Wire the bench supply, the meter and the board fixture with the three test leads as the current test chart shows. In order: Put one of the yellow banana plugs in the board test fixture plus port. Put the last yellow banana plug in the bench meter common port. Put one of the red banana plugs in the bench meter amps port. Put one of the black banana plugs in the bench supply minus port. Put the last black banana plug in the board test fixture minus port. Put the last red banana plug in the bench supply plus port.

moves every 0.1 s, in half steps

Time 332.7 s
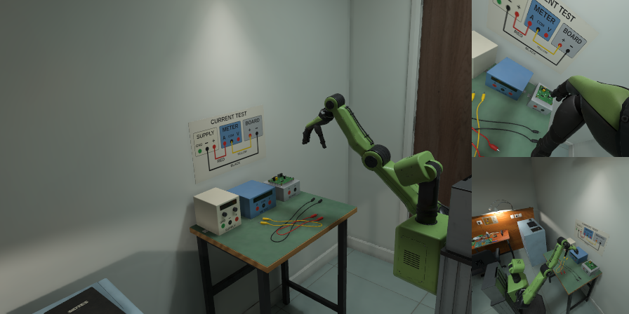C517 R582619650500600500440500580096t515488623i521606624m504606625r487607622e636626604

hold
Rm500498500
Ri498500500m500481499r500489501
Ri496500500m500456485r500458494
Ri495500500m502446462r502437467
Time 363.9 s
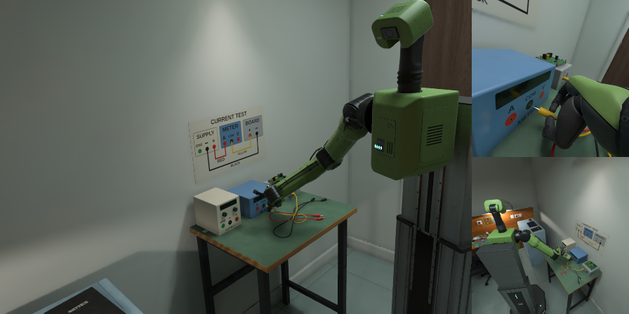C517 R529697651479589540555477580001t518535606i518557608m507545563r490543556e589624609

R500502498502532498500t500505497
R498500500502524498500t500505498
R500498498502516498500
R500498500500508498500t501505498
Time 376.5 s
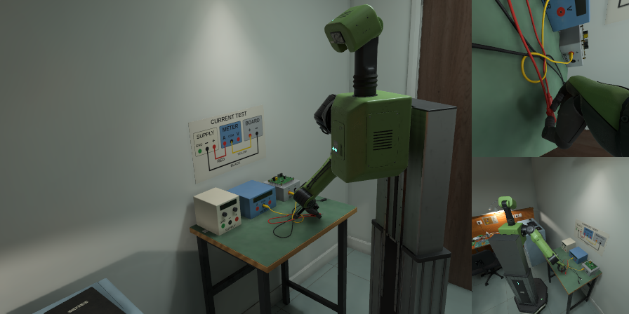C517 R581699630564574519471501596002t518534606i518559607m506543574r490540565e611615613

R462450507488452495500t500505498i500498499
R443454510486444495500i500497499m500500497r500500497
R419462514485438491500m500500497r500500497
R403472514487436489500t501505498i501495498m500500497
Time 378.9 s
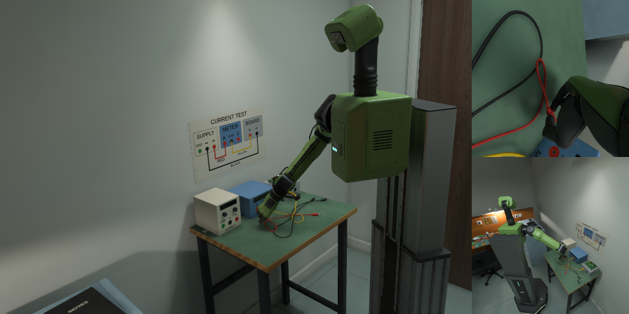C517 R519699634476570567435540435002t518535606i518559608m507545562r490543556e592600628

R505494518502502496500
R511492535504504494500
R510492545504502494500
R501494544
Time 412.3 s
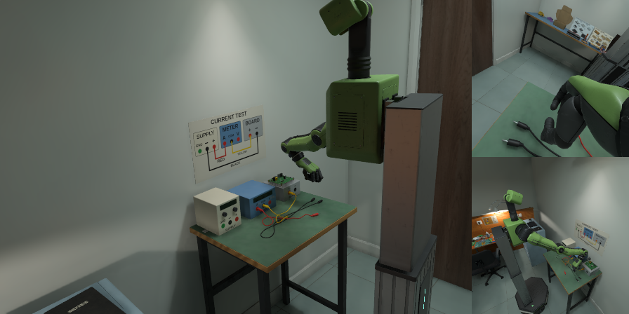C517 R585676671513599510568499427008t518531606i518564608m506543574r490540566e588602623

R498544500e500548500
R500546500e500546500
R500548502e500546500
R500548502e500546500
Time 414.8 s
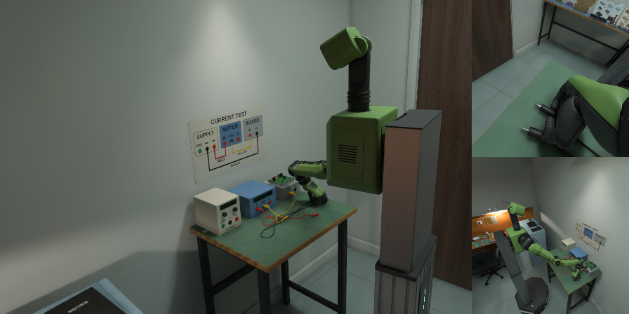C517 R591706676508596527576511436007t517532606i518564608m506543574r490540566e598637617

R502504498t500498501
hold
hold
Rt500498501
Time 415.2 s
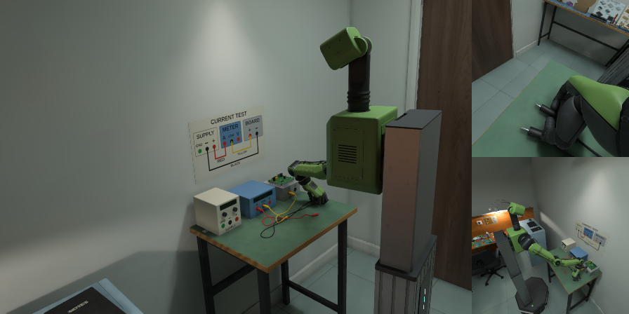C517 R591706676508596527576512436007t517531606i518564608m506543574r490540566e598637617

Rt500498502
hold
hold
Rt500499501
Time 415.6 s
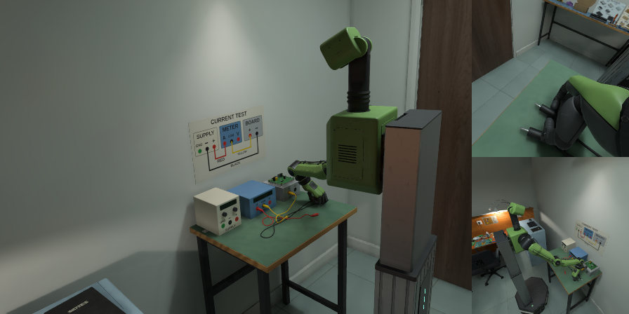C517 R591706676508596527576512436008t518530607i518564608m506543574r490540566e598637617

Rt500500501
Rt500505500i500495500
hold
Ri501495500
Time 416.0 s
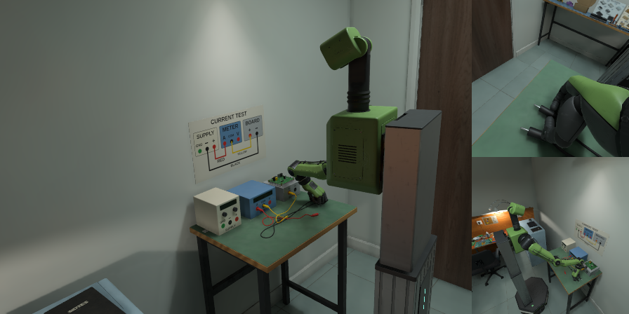C517 R591706676508596527576512436003t518534607i518561608m506543574r490540566e598637617

Ri501495500
Rt500501500i501495500
Rt500499499i500498499
Rt501504497i501496497m500500498r500500498
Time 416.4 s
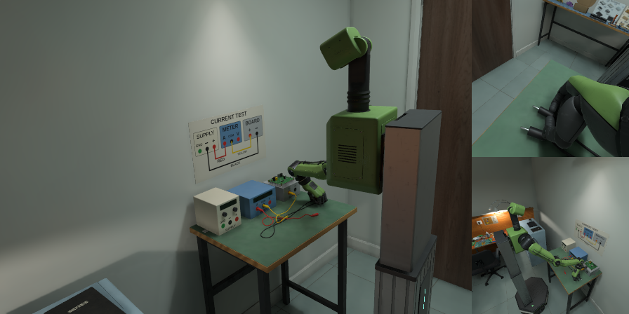C517 R591706676508596527576511436001t517534607i519557608m506543574r490540566e598637617

Rt501508495i501493495m501500497r500500497
Rt501509495m501500497r500500497
Rt501510495i501491495m500500497r500500497
R500492498m500500497r500500497
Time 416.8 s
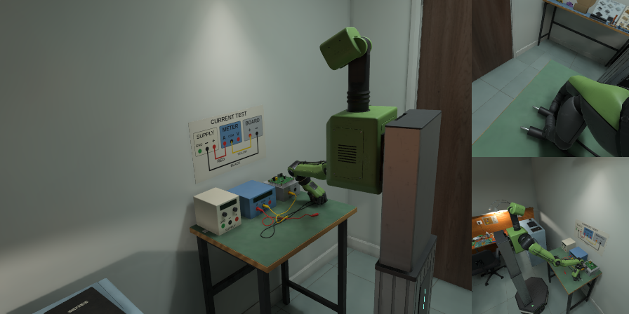C517 R591706675509596527576511436000t518535606i518557607m507543570r490540562e598637617

R498478496498500498500t501509496m500500497r500500497
R498472496504492500500t501510495m500500497r500501497
R500476496510480503500
R499478492517466507500m500500497r500501497
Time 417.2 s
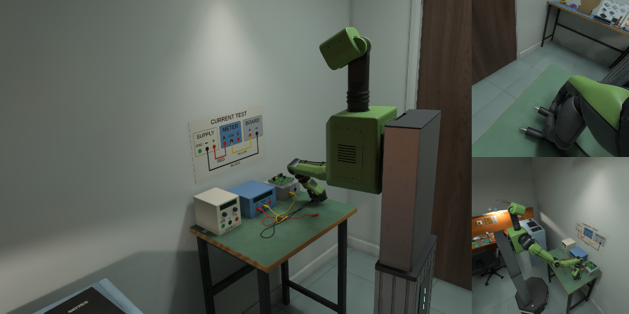C517 R591702675507595530580513441000t518535606i518557607m507543566r490541559e603641614

R495470488521456510500
R483456481523452512500
R466440473523448514500t501510496m500501498r500501499
R447430464521446516500
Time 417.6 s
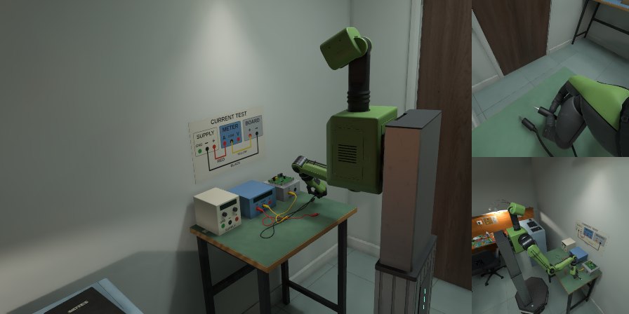C517 R586693672487589543592527473000t518535606i518557608m507544564r490542556e618649605

R430428453517446519500
R416432446512448521500
R407440441508454521500
R405448439504458522500
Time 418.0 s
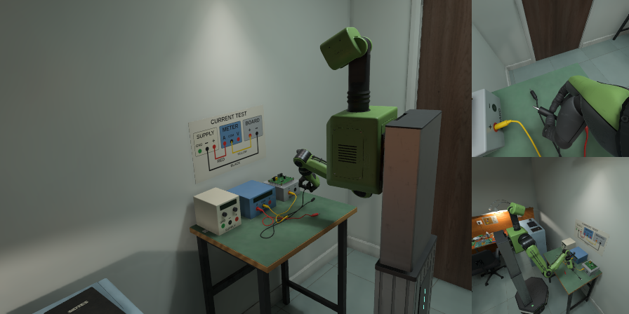C517 R570679661459581541591541510001t518535606i518557608m507544563r490542556e622653598

R403458435500460520500
R400468431494462521500
R402478425489466519500
R404488421487468519500
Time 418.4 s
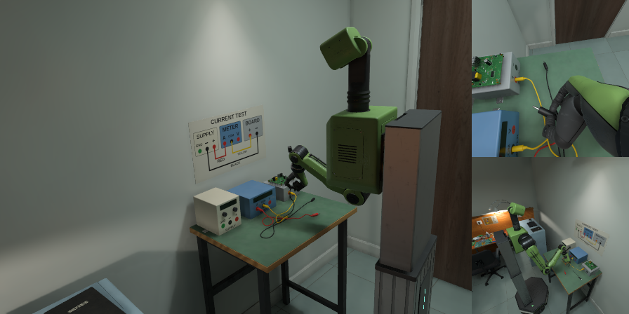C517 R549671647438575525578554531001t518535606i518557608m507544563r490542556e612657590

R403498419485468517500
R403506419483470515500
R403512419481470514500
R405520419481470512500
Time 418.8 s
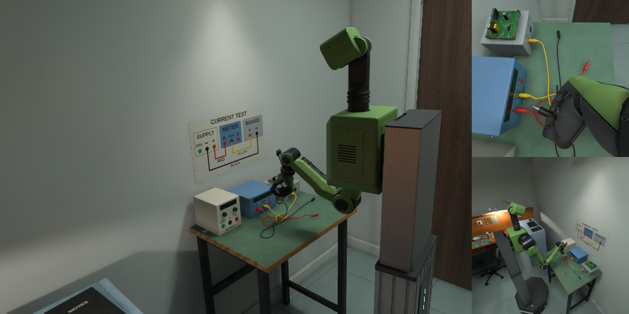C517 R530672630428569502564566540001t518535606i518557608m507544563r490542556e597659578

R406528421481472512500
R406540425483472509500
R409554433485472507500
R413562445488476505500
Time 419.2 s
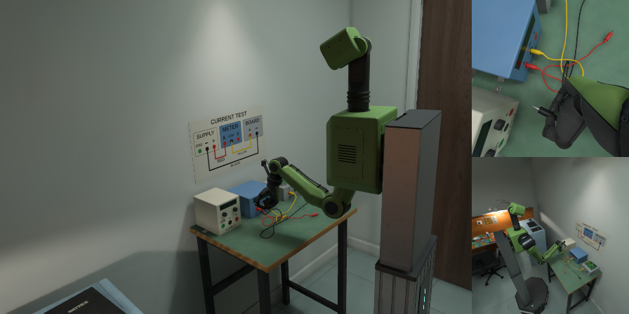C517 R510679614425563479551574543001t518535606i518557608m507544563r490542556e585658568

R433558463492482503500
R465534483
hold
R502500500500500500500
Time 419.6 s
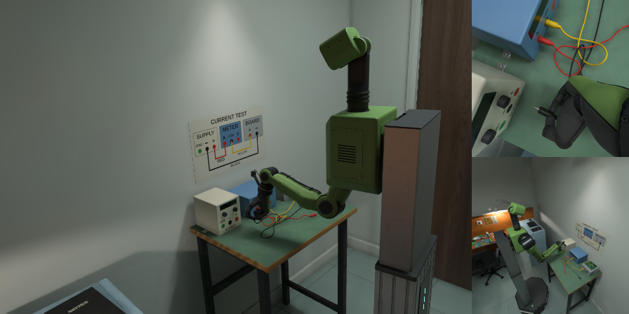C517 R501687609427561471546577544001t518535606i518557608m507544563r490542556e580656566

hold
hold
R498502502
hold
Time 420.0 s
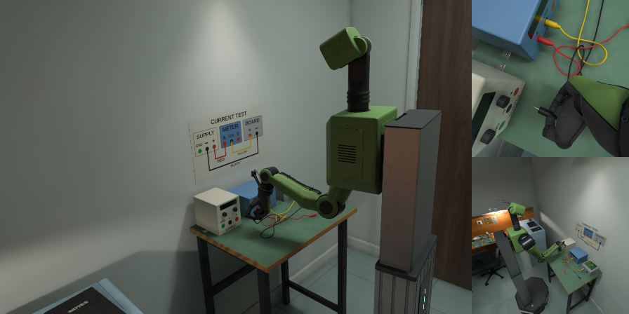C517 R501687609427561471546577544001t518535606i518557608m507544563r490542556e580656566

hold
R500500500
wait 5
R500500498 B500500504
B500500514
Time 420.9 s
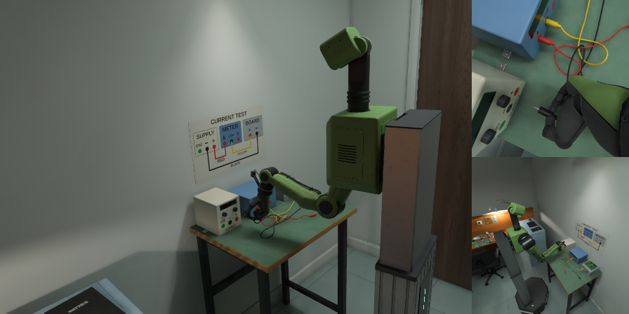C517 R500687609427561470546577545001t518535606i518557608m507544563r490542556e580656566

B500500525
R498500498 B500500526
hold
R500500502
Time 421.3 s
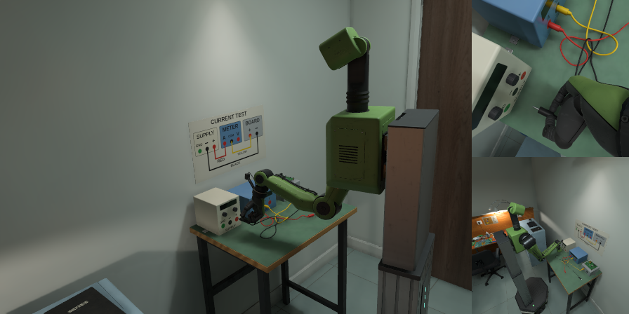C517 R495687603429561466544577547001t518535606i518557608m507544563r490542556e577656564

hold
hold
hold
hold
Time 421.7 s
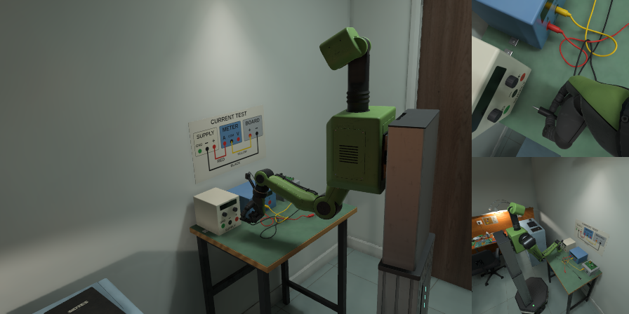C517 R495687603429561466544577547001t518535606i518557608m507544563r490542556e577656564

R492512507
R485524513502498498500
R479532520
R477530520502498498500t501509496i502490494m500501500r500501500
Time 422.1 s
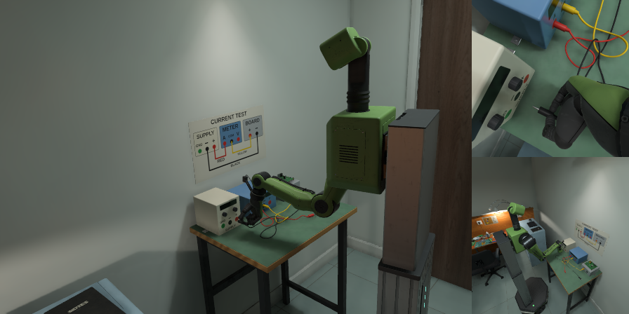C517 R492692606430563466544576548001t518535606i518557608m507544563r490542556e575655567

R483526515502500500500
R489518513502500500500
hold
R498502504
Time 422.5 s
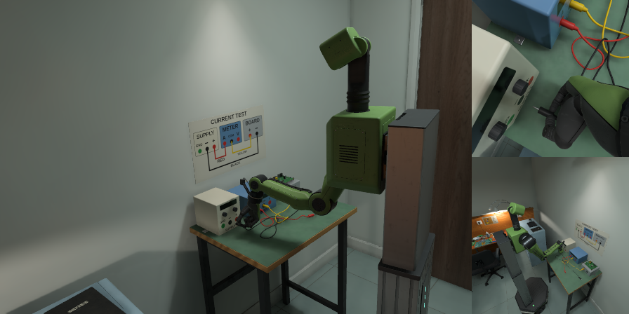C517 R490696608430563467545575549001t518535606i518557608m507545563r490543556e573654569

hold
hold
R490504507500502500500
R479510516
R477508518502502500500
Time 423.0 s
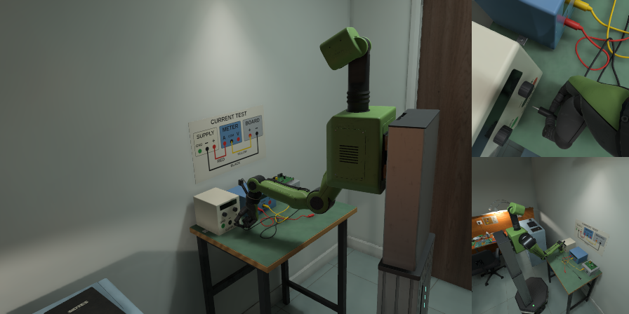C517 R487697610430564468545575549001t518535606i518557608m507545563r490543556e572653571

R483504517
R489498513
R493498509
R494500506
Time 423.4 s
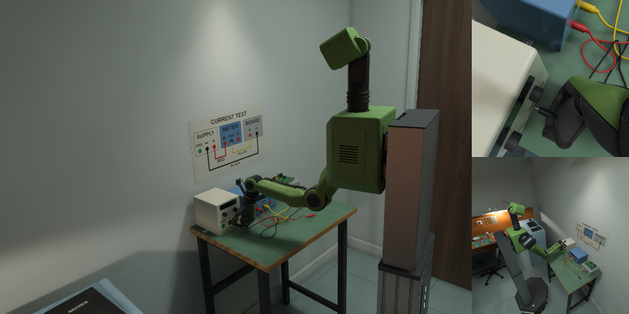C517 R485697612430564468545574549001t518535606i518557608m507545563r490543556e569651573

R494500506
R494500506500500500500
R494498506
hold
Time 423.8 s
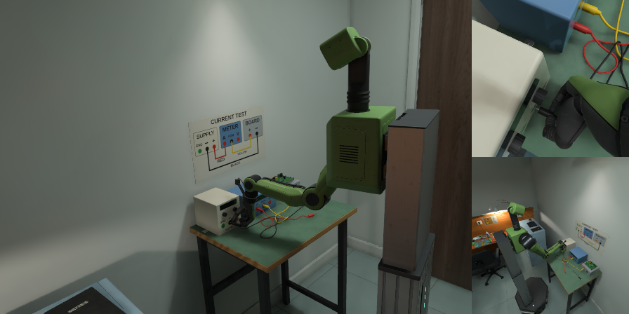C517 R484697613430564468546574549001t517535606i518557608m507545563r490543556e568651574

hold
R496500502500500500500
hold
hold
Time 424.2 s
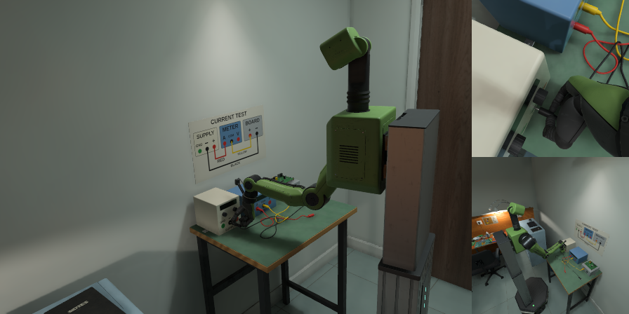C517 R484697613430564468546574549001t517535606i518557608m507545563r490543556e568651574

R492496507t503511494i503488492
R489496511t503518489i504482487m500500501
R487496513502500500500t504520488i505480486
R487496511t504521487i505479485
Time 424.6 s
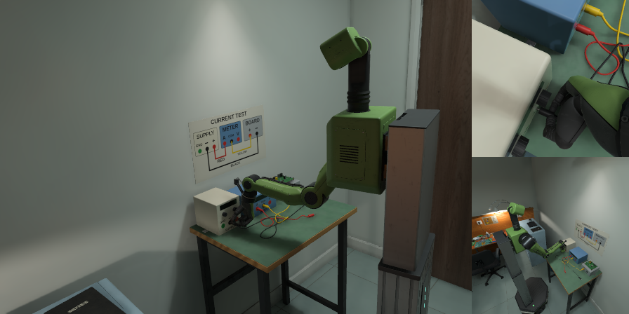C517 R484697614431565468546574549001t516535606i518557608m507545563r490543556e567650575

R487494513m500500499
R485494513
R481494515
R479494518
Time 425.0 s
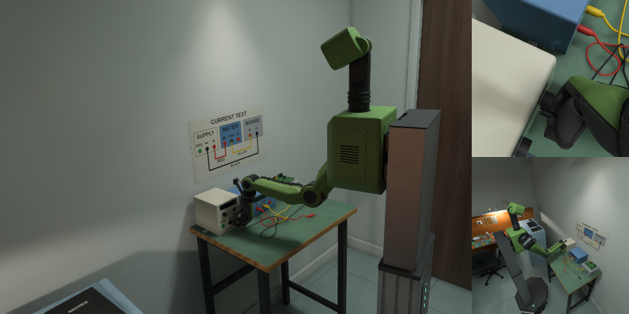C517 R483697615431565469547573549000t515536606i518557608m507545562r490543556e566649577

R479494520502500502500
R481492517
hold
hold
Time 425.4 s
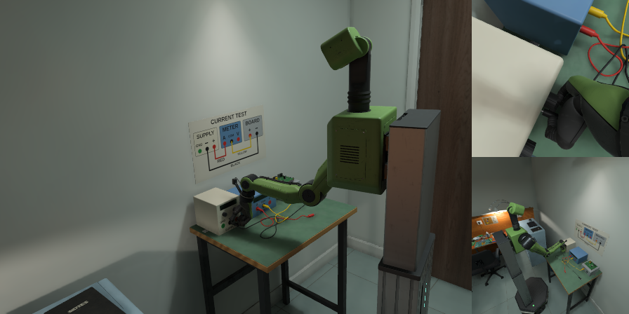C517 R482697616431566469547573549000t514536606i518557608m507545562r490543556e565648577

R485494513
R485494511
R483492511
R485490511
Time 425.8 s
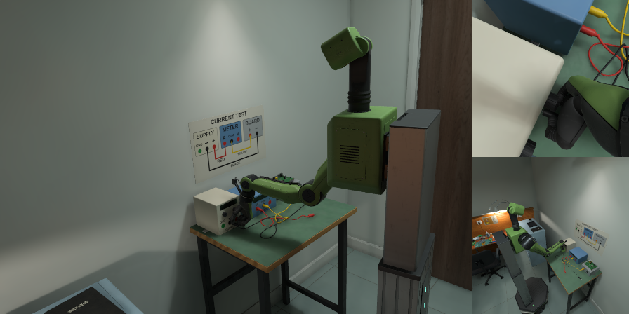C517 R482697616431565469547573549000t514536606i518557608m507545562r490543556e565648578

R485488513
hold
R487490517
R487492517502500502500
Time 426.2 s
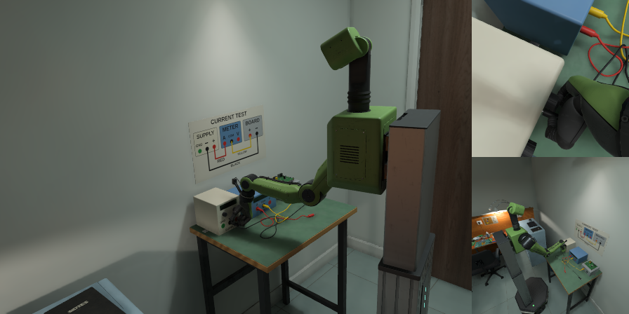C517 R482697616431566469547573549000t514536606i518557608m507545562r490543556e565648578

R487492517
R487494517
R485496517
R485496515
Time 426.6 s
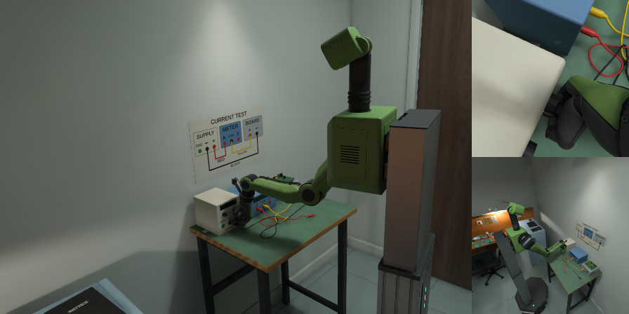C517 R482698616431566469547573550000t513536606i518557608m507545562r490543556e565648578

R483494515
R483492515
hold
hold
R494494506t504511494i502489493
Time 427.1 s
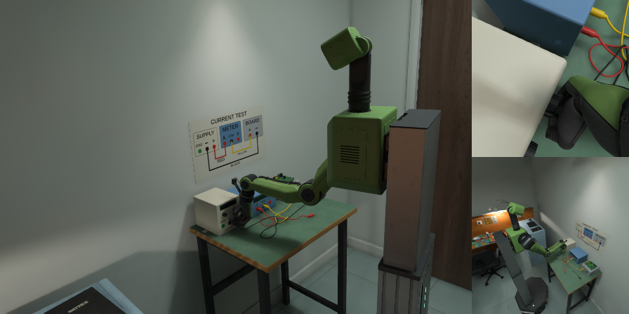C517 R482697616431566469547573549000t513536606i518557609m507545562r490543556e565647578

R502496498t501500500i500499500
R504498496500500502500t500498500i500501500
R504498494t500497501i500503500
R507500487496502498500t500497500i500504499
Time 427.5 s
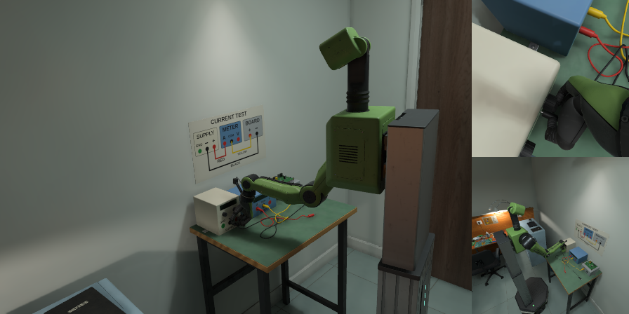C517 R482697616430565469547574549004t513533607i518559609m507545562r490543556e566649577

R509504483494504496500t501496499i499506499m500499503r500499502
R505504488496504496500t502498500m500499506r500498506
R502502496498502498500t503499500i499502500r500497507
Rt503500501m500500506r500498506
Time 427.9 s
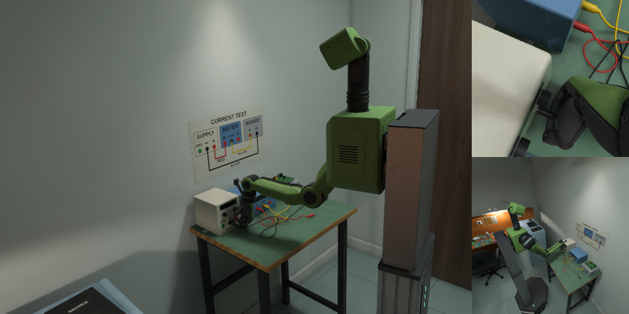C517 R483698614431565469549574546009t515530606i518564608m507544568r490540562e567649576

Ri500499500m500500506r500499504
Rt502504500i501495500m500500505r500500503
Rt501505500i501495500
Ri501495500
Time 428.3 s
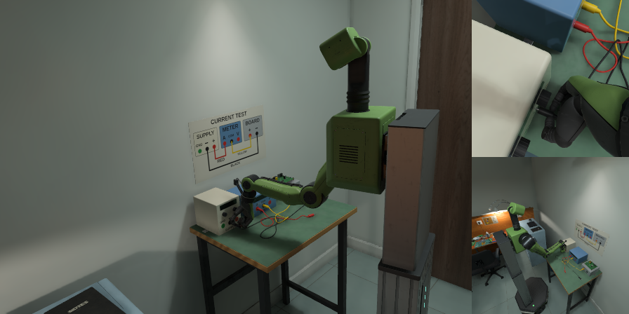C517 R484698614431565469549574546003t517534607i518559608m507544574r490540566e567649576

Ri500495500
Rt500498499i500499499
Rt501507496i502491495m500500499r500500498
R500500500t502516490i504484489m500500497r500500497
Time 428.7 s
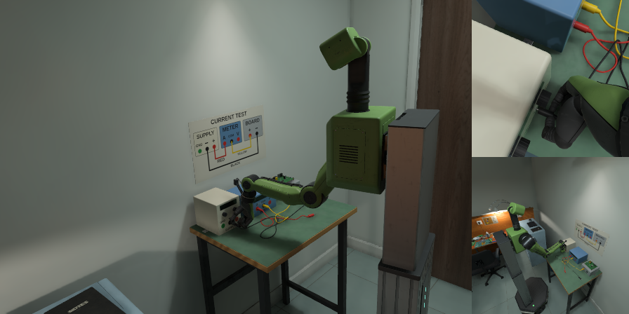C517 R484698614431565469549574546001t518534606i519556607m507544573r490540565e567649576

Rt503522487i504480486r500500497
Rm500500497r500500497
Rm500500497r500500497
Rt503521487i505480486m500500497r500500497
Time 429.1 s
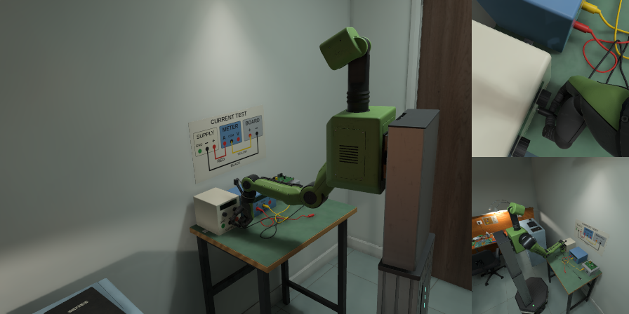C517 R484697614431565469549574546000t518535606i519557608m507544569r490540561e567649576

Rm500500497r500501497
hold
R498500502m500500497r500501497
R494498504
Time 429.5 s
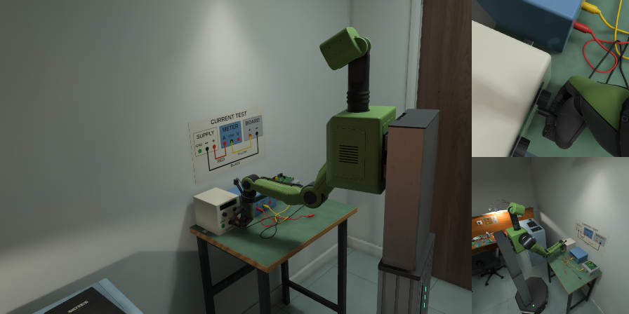C517 R484697614431565469549574546000t517535606i518556608m507544566r490541557e567649576

R491498509t503521486m500500497r500501498
R489496511
R487494513
R485492513
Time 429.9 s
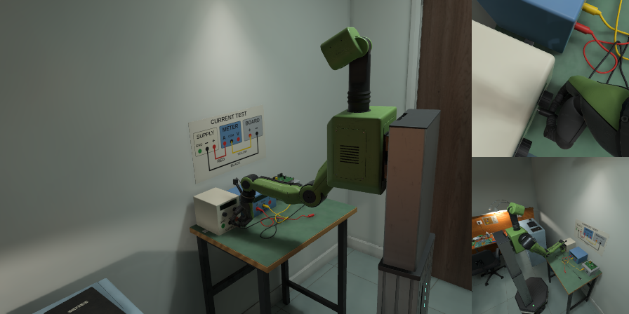C517 R483697614431566469550573546000t515536606i518557608m507544563r490542556e566648577

R487492513
R489494513502500500500
R489496513
R487498513
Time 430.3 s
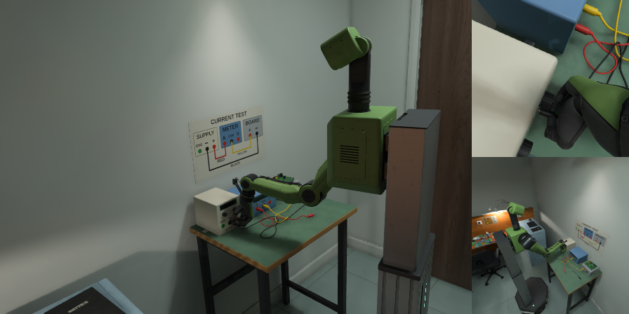C517 R483697615432566469550573546000t515536606i518557609m507544563r490542556e565648577

hold
R485498511
R485496509500500502500
hold
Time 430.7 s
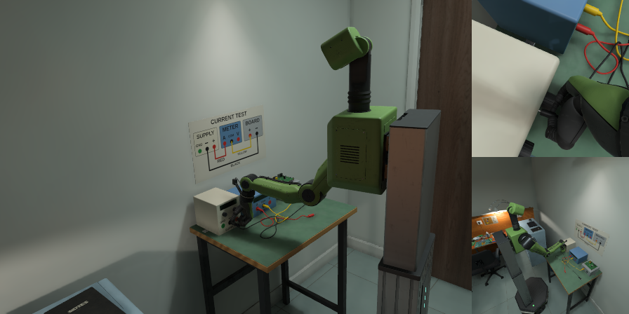C517 R483698615432566469550573546000t514536606i518557609m507544563r490542556e565648578

R485494509
R483492509
R483492513
R483494515502500502500
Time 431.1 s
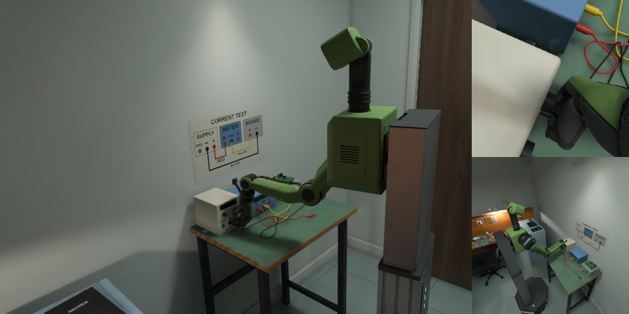C517 R483698615432566469550573546000t513536605i518557609m507544563r490542556e565648578

R483494515
R483494515
hold
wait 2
R483492511
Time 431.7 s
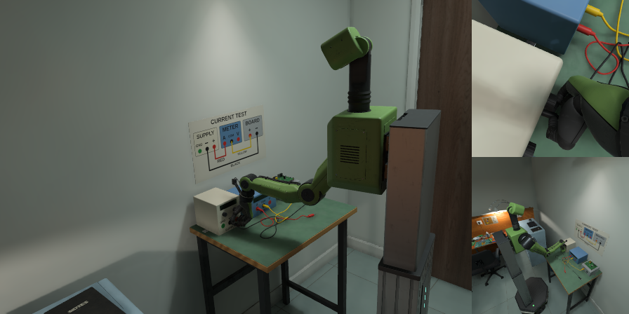C517 R482698615432566469550573546000t512536605i518557609m507544563r490542556e564647578

hold
R483492509
hold
R481490510
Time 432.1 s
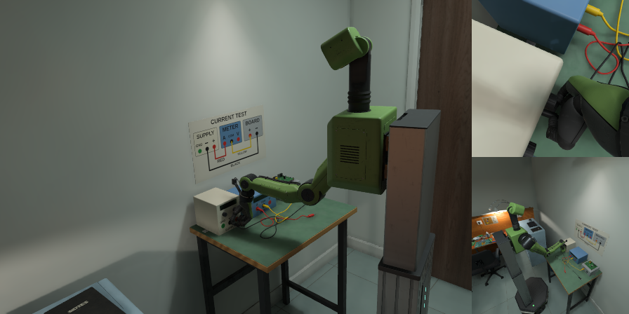C517 R482698615432566469550573546000t512536605i518557609m507544563r490542556e564647578

R481490512
hold
R479492514
hold
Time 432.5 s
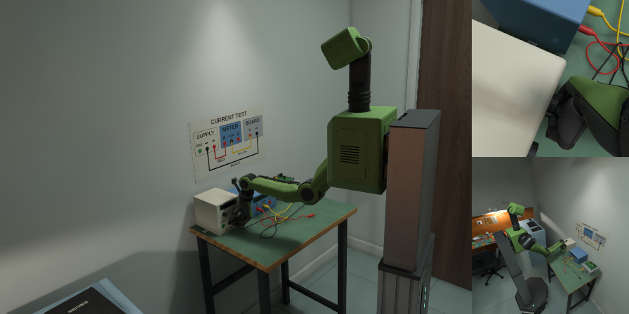C517 R482697616432566469550573546000t513536605i518557609m507544563r490542556e564647578

R483492513
R485492511
hold
hold
R494496504t504510494i503488493
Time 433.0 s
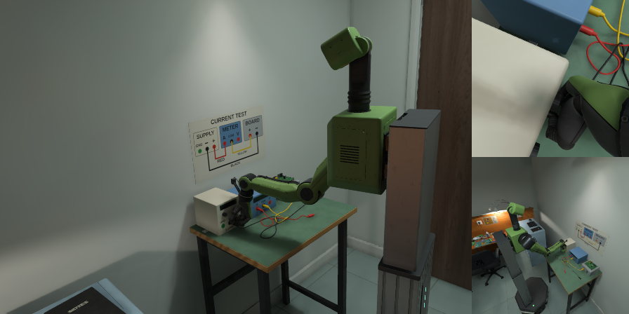C517 R481697616432566469550573546000t513536605i518557609m507544563r490542556e564646579

R502500498t500501500i500499500
R502500496500500502500t500499500i500501500
Rt500497500i500503500
R500500498t500496499i500504499
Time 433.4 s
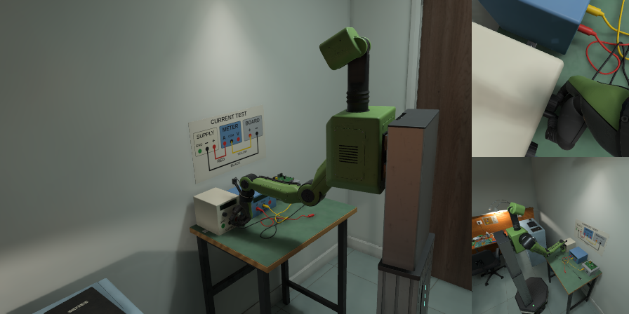C517 R482697616431566470550574546002t513534606i518559609m507544563r490542556e565648577

Rt501495500i499506499m500500503r500499502
Rt502497500i499504499m500500506r500499505
R502498498t503500501m500499507r500498506
R514492495t503501501m499500506r500499506
